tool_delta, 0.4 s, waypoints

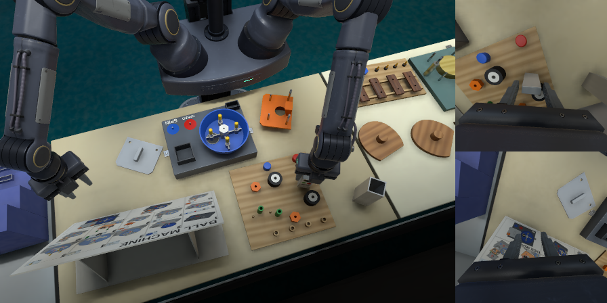R -393 730 227, 0 100 0, 71 0 71, 41. L 241 834 290, 0 100 0, 98 0 -18, 50. Base. Camera 913, 0 91 41, 100 0 0

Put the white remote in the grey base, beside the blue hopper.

R500500500501500499500 L500500500500500499450 B500501500
